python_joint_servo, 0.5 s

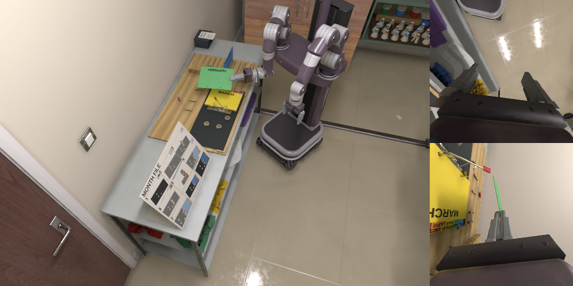R joints -26 28 52 107 56 -92 78, 471 -197 165, 86 -51 -3, 18 24 96, 1. L joints 7 8 41 97 0 33 -6, 403 229 113, 0 0 -100, 0 100 0, 94. Torso joints 687. Base. Camera 1416 864 1482, -34 -47 -81, -75 65 -6
right.servo_j([-0.450, 0.484, 0.901, 1.863, 0.983, -1.597, 1.363])
right.gripper.move(0.001)
left.servo_j([0.115, 0.146, 0.714, 1.699, -0.004, 0.583, -0.112])
left.gripper.move(0.094)
torso.move(0.687)
base.move(0.000, 0.000, 0.000)

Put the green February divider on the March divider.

right.servo_j([-0.694, 0.789, 0.879, 1.500, 1.372, -1.509, 1.511])
right.gripper.move(0.000)
left.servo_j([0.116, 0.147, 0.714, 1.698, -0.002, 0.583, -0.114])
